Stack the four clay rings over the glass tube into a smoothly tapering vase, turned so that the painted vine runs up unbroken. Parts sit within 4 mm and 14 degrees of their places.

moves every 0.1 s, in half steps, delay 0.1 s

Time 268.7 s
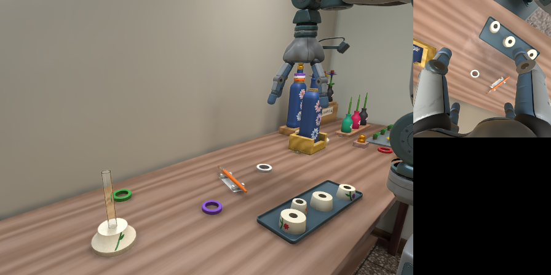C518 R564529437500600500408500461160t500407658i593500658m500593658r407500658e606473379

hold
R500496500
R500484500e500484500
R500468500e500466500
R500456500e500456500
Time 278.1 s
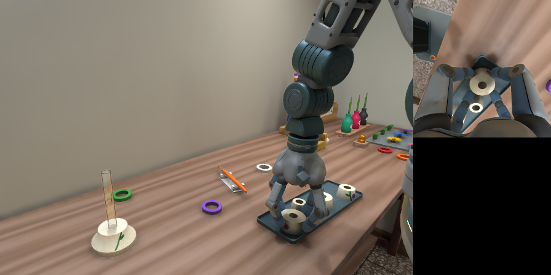C518 R547586377500600500453500588055t500463657i537500658m500537658r463500658e559454351

Rt500505500i494500500m500495500r505500500
Rt500501500i499500500m500499500r506500500
Rt500504498i493500497m500493497r507500497
Rt500509497i485500495m500485495r514500495
Rt500513495i479500492m500480492r519500492
R500500500
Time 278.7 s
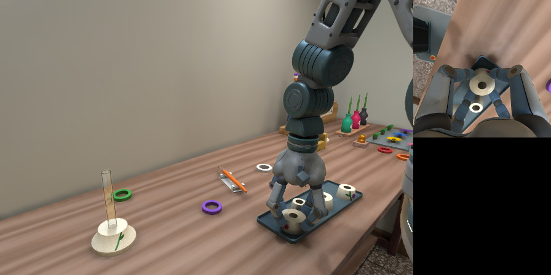C518 R547586377500600500453500588049t500466657i534500658m500534657r466500658e559454351

R500492500
R500476500t500511496
R497450500500498500500
R496426499500492500500e540478418
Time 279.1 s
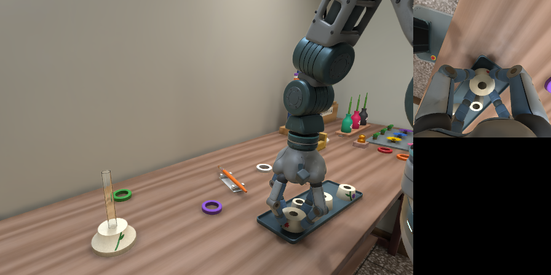C518 R547584377500600500453500588048t500466657i534500658m500534657r466500657e560453350

R483414498500478500500
R461412493501458498500
R435424496501444498500
R420440494498438499500
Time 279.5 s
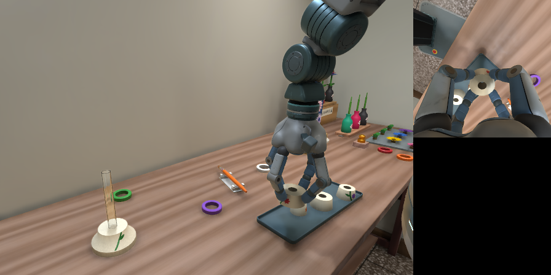C518 R543567376500600500439499579048t500466657i534500658m500534657r466500657e567448334

R414450491498436499500
R409458492500436500500
R407462490499436502500
R409464489499436502500
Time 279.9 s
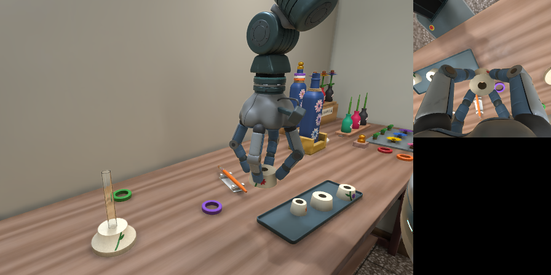C518 R523555374501600500408500538048t500466657i534500658m500534657r466500657e562448331

R410464490500436500500
R407464490502438501500
R406466489500438503500
R407470490499436502500
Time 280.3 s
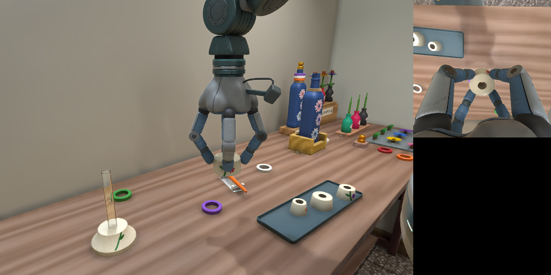C518 R506548372501600500400501498048t500466657i534500658m500534657r466500657e556450332

R407474490500436500500
R404478491500438500500
R401484488499438502500
R400490489499438502500
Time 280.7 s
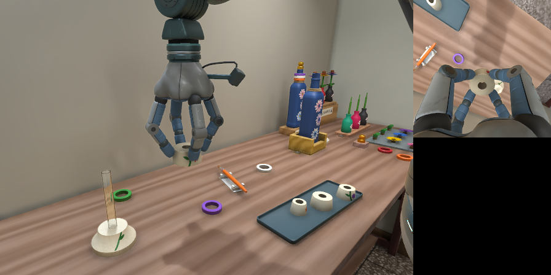C518 R483542369501600500414501448048t500466657i534500658m500534657r466500657e541455338

R402496491500438503500
R403500489500438503500
R410502490500448503500
R419504492500464503500
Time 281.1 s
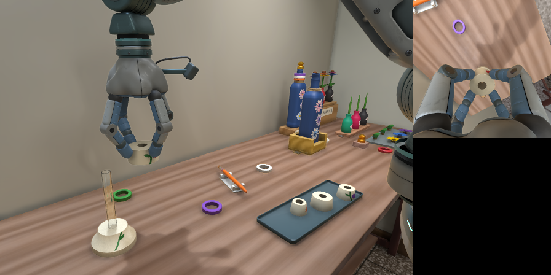C518 R462541367501600500446500416048t500466657i534500658m500534657r466500657e527464343

R436502494500478500500
R456500496500490500500
R474500499
hold
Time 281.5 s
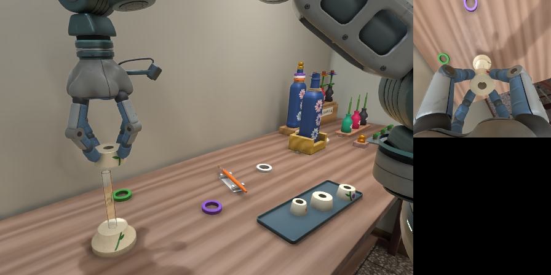C518 R451542366501600500458501409048t500466657i534500658m500534657r466500657e519471346

hold
R500498500500500503500
hold
hold
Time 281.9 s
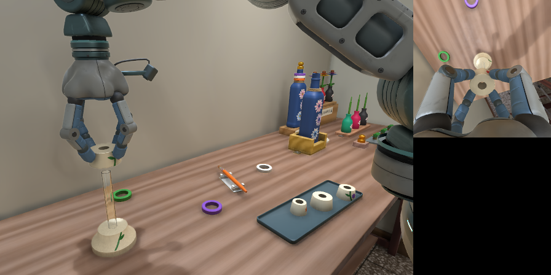C518 R449542366500600500458500409048t500466657i534500658m500534657r466500657e519472346

hold
hold
R500512497
R500522497500502500500e495512493
R500526497
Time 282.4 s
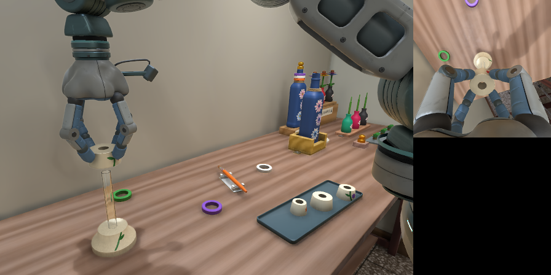C518 R450543365500600500458500409048t500466657i534500658m500534657r466500657e519473345

R500522500
R502522501
R500524503
R498538499
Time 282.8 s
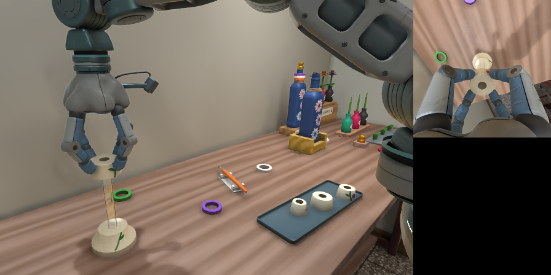C518 R449548365500600500458500409048t500466657i534500658m500534657r466500657e518474345

R500554500
R500564500
R500568500
R501568498
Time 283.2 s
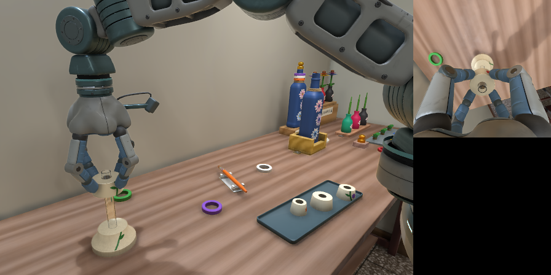C518 R449560365500600500458500409048t500466657i534500658m500534657r466500657e516478345

R501566498
R500558500
R502548501i480500492m501481493
R502534501m501481493
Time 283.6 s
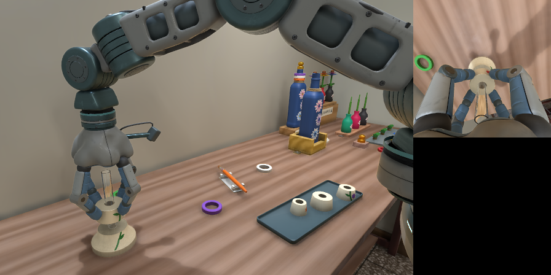C518 R449574365500600500458500409048t500466657i534500658m500534657r466500657e514483346

R500520500m501481493
R500508500m501481493
R500502500m501482493
Rm501482493
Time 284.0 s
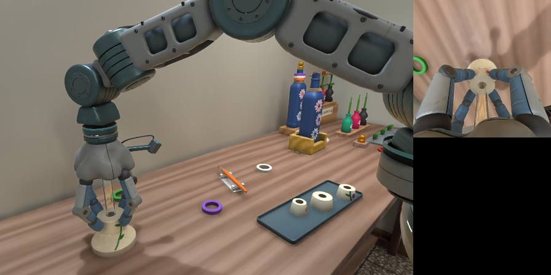C518 R449577365500600500458500409048t500466657i534500657m500534657r466500657e513484346

Rm501482493
Rm501482493
Rm501482493
Rm501482493e496490510
Rm501482493e496482520
Rm501482493e496482526
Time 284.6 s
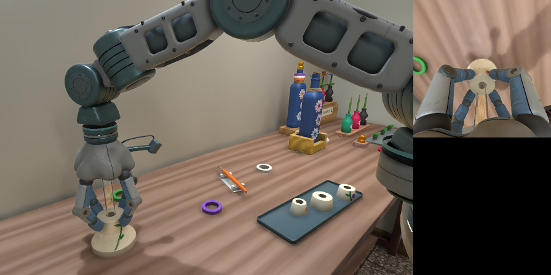C518 R449577365500600500458500409048t500466657i534500657m500534657r466500657e513482348

Rm501482493e497488524
Rm501482493e500490527
Rm501482493e502494528
Rm501482493e502500528
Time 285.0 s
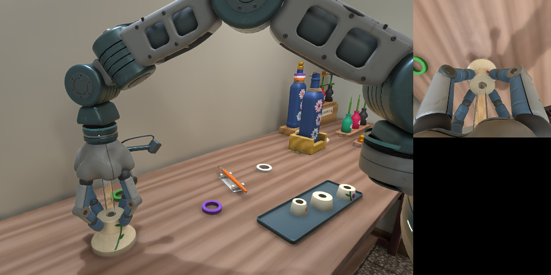C518 R449577365500600500458500409048t500466657i534500657m500534657r466500657e513480354

Rm501482493e504504525
Rm501482493e504508525
Rm502482493e507512525
Rm502482493e507516525
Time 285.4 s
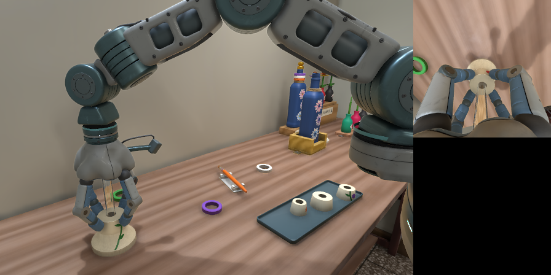C518 R449577365500600500458500409048t500466657i534500657m500534657r466500657e514480358

Rm502482493e509520524
Rm502482493e510524522
Rm502482493e510528519
Rm502482493e511532518
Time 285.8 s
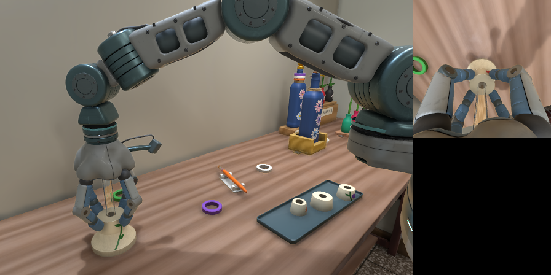C518 R449577365500600500458500409048t500466657i534500657m500534657r466500657e516484362

Rm502482493e511538518
Rm502482493e512542516
Rm502482493e512542513
Rm502482493e509544511
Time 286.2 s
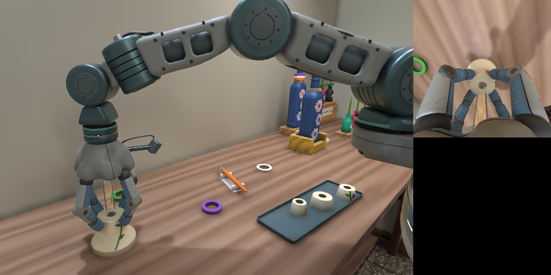C518 R449577365500600500457500409048t500466657i534500657m500534657r466500657e519494367

Rm502482493e508552509
Rt500507498i486500495m501487496r513500496e509550508
Rt500502500i496500499m500496499r504500499
R500500500t500499500i501500500m500501500r499500500
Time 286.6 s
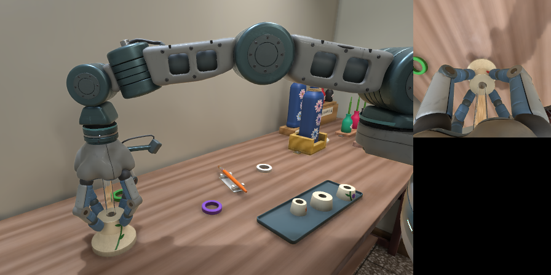C518 R449577365500600500457500409049t500466657i534500657m500534657r466500657e521501368

Rt500497500i503500500m500503500r497500500
R499496502t500495500i506500500m500505500r494500500
R499484502t500492500i508500500m500507500r492500500
R500466500t500495500i505500500r495500500
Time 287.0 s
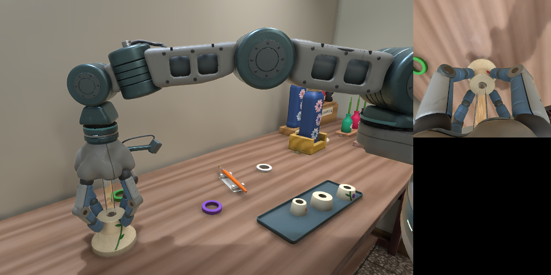C518 R449577365500600500458500409058t500461657i539500658m500538658r461500658e521501368

R500440500500498500500m500503500
R500416500500496500500e501470498
R500400500500494500500e503460497
R509398502498492499500e506436500
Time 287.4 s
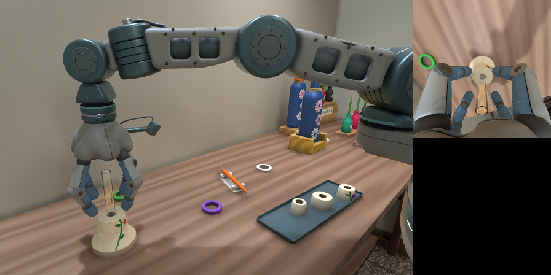C518 R449563365500600500459500409066t500458657i542500658m500542658r458500658e522494368

R530408508498490499500e526416507
R556424515501490498500e553422512
R581446523501488498500
R598474528500488500500
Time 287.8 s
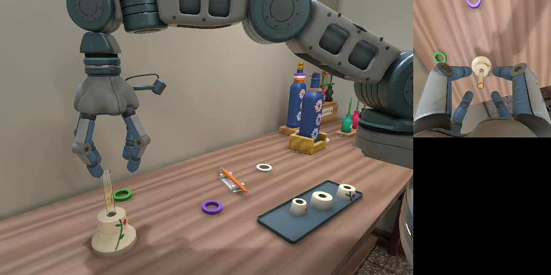C518 R457545367500600500466500406066t500458657i542500658m500542658r458500658e532478371

R605494529498488499500
R608502528498488499500
R607508527500488497500
R607514527500488497500
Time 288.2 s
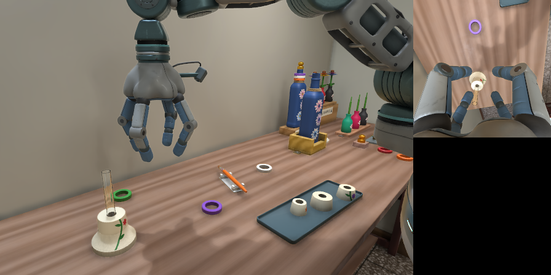C518 R480543373499600500475500403066t500458657i542500658m500542658r458500658e554468377

R605520526498488499500
R604524527498488499500
R602526529500488500500e587480507
R601530528501488498500
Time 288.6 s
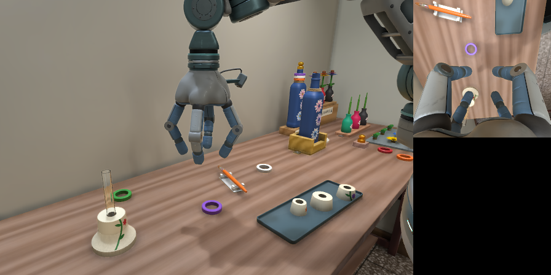C518 R502548379499600500483500401066t500458657i542500658m500542658r458500658e574462379

R604532527500490497500
R601534528498490499500
R601534528498488499500
R601534528500488500500
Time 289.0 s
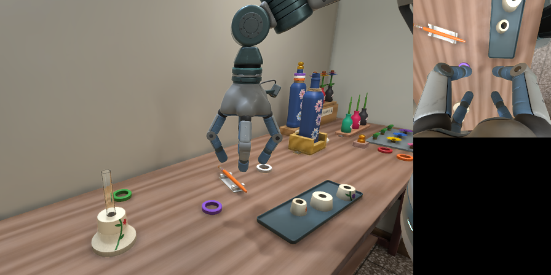C518 R523555385500600500492500400066t500458657i542500658m500542658r458500658e590457379

R601534528500488500500
R601534528501488498500
R601534528501488498500
R599538526498490499500
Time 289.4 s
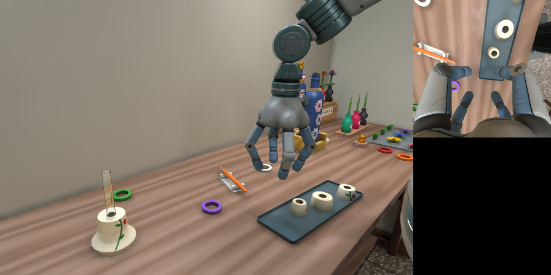C518 R545562391500600500501500400066t500458657i542500658m500542658r458500658e603453379

R597540526498490499500e548498497
R591538524501492498500
R576534519501494498500
R561530516
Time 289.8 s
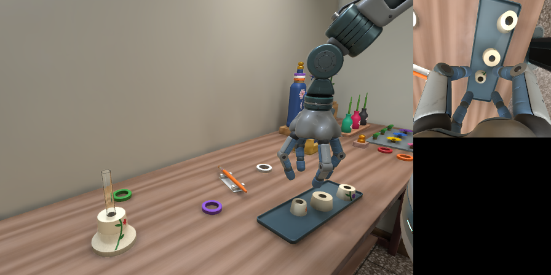C518 R565570396500600500508500400066t500458657i542500658m500542658r458500658e612453379

R542522513
R527512508500500500500
R513506503
hold
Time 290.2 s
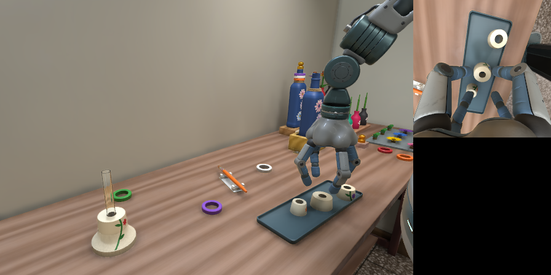C518 R573575398500600500508500400066t500458657i542500658m500542658r458500658e613453379

hold
hold
hold
R499516502i498500500m500499500r502500500
R499534502t500504499i493500498m500493498r507500498
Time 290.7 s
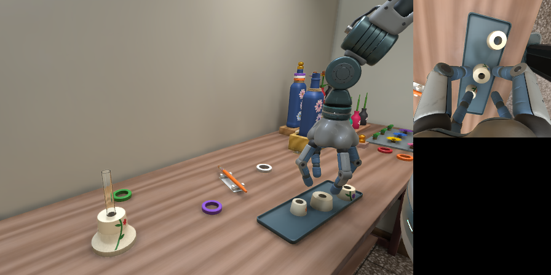C518 R573575398500600500508500400066t500458657i542500658m500542658r458500658e613453379

R499544502t500503500i497500500m500497500r503500500
R499546502t500504499i493500498m500493498r507500498
R500540500t500499500i501500500m500501500r499500500
R500530500t500500501i502500501m500501501
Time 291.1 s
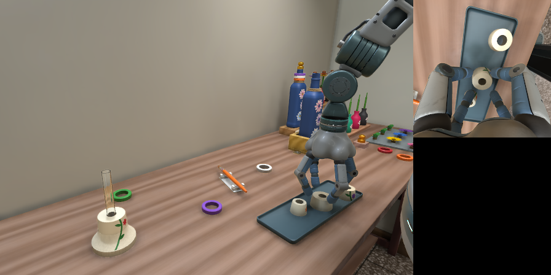C518 R573584399500600500508500400056t500461657i536500656m500537656r464500657e606458383

R500516500i503500501r497500501
hold
hold
hold
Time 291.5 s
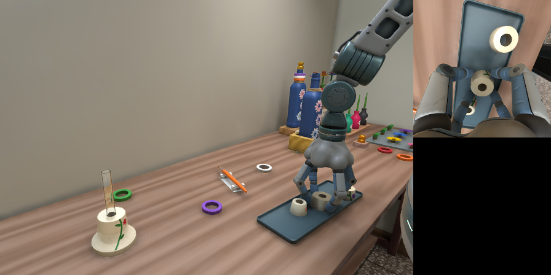C518 R572587399500600500508500400059t500461658i539500657m500539658r461500657e604459384

hold
Rt500506500i495500500m500494500r505500500
hold
Rt500506500i495500500m500494500r505500500
Rt500506500i495500500m500494500r505500500
Rt500503500i495500500m500498500r505500500
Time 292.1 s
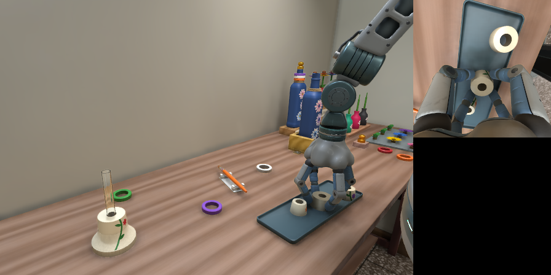C518 R573587399500600500508500400046t500468658i533500657m500533658r466500657e604459384

Rt500500499i495500500m500499499r500500501
Rt500505498i496500498m500493497r505500498
Rt500510497i489500496m500485495r512500496
Rt500514495i483500493m500479492r519500492
Rt500514495i482500493r519500492
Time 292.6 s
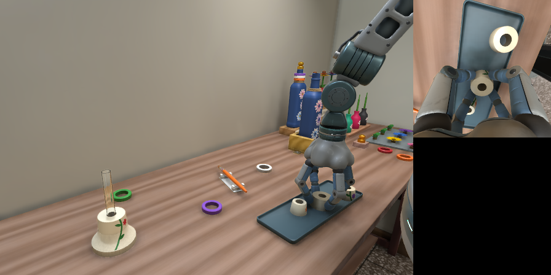C518 R573587399500600500508500400044t500469658i531500657m500532658r468500658e604459384

R500490500
R500474500
R498450499m500480492e536478481
R496424499500502500500e551470473
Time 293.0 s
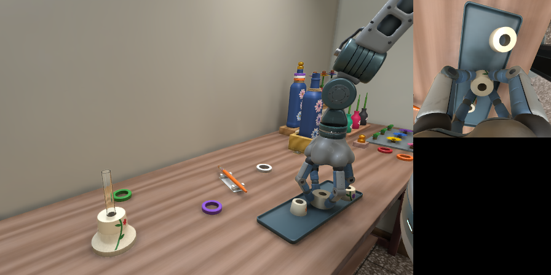C518 R573584399500600500508500400043t500470657i531500657m500532657r468500657e608456382

R477412493500510500500e546468472
R448414486500518500500
R419430480498526499500
R402446475498530499500
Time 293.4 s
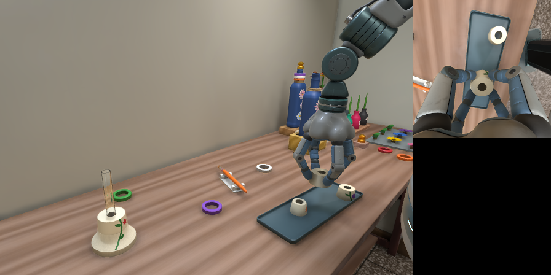C518 R565566397500600500499500400043t500470657i531500657m500532657r468500657e613451377

R395460471500532500500
R392466469500532500500
R392470469500532500500
R392470472500532500500e431524503
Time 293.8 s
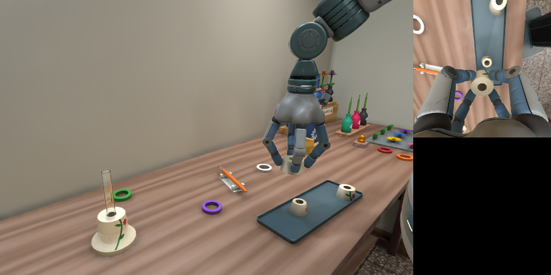C518 R543557390500600500476500403043t500470657i531500657m500532657r468500657e601453379

R392470472499530502500
R393470470499530502500
R392470472500532500500
R392470472500532500500
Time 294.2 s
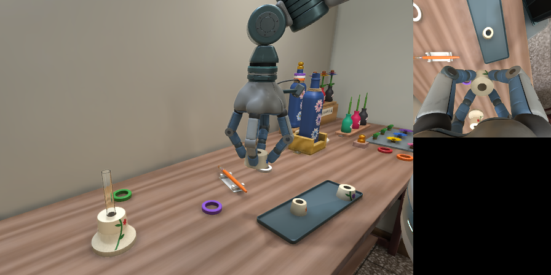C518 R520551384501600500454500411043t500470657i531500657m500532657r468500657e584459380

R392470472502532501500
R392472472500532503500
R390476470500532503500
R390480470500532500500e403544489
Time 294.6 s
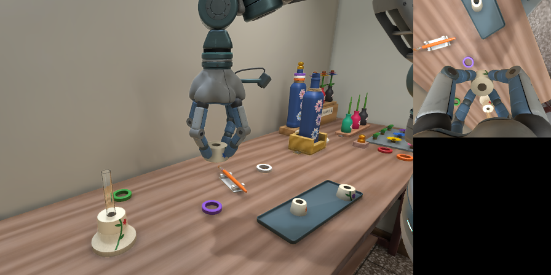C518 R497545378500600500435500424043t500470657i531500657m500532657r468500657e565465379

R389486469500532500500
R389490469500530503500
R389494469500530503500
R390500470502530501500
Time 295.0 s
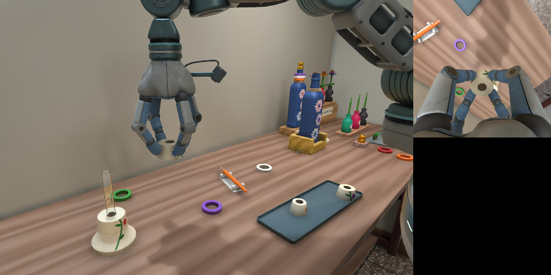C518 R474542372501600500419500441043t500470657i531500657m500532657r468500657e543474375

R399504472502524501500
R413504474500514503500
R434502482500508503500e438514467
R454502489e458498471
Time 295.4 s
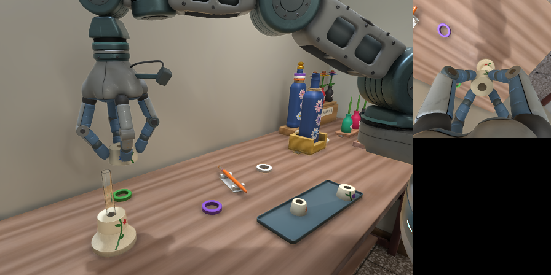C518 R454542366501600500411501455043t500470657i531500657m500532657r468500657e524481368

R474500493e475496480
R491500498e494498492
hold
hold
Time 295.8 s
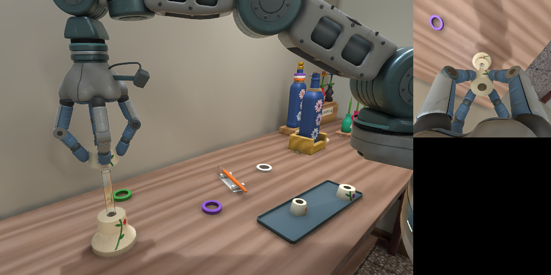C518 R449543365500600500411500455043t500470657i531500657m500532657r468500657e521481365

R500498500
hold
hold
hold
R500510503500504500500
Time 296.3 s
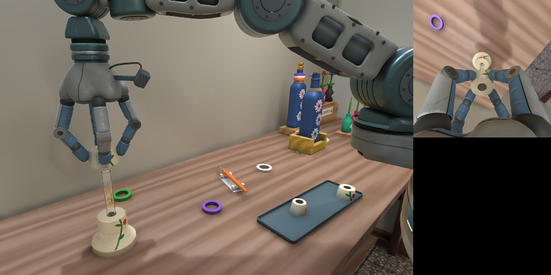C518 R449543365500600500411500455043t500470657i531500657m500532657r468500657e522481365

R502522504500508500500
R502524504
R502522501500504500500
R501522498t500512495i482501492m499480492r518501492
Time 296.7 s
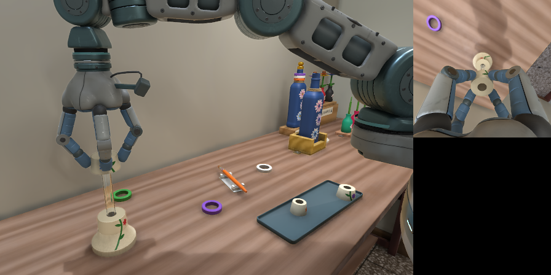C518 R449547365500600500409500459043t500470657i531500657m500532657r468500657e522482366

R501528498
R502540501
R502554501
R500564500
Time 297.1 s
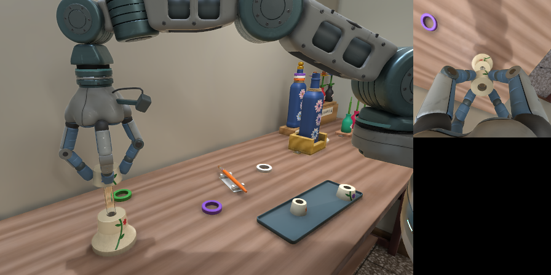C518 R450554365500600500409500459043t500470657i531500657m500532657r468500657e522483366

R500566500
R500558500
R500548500
R500534500
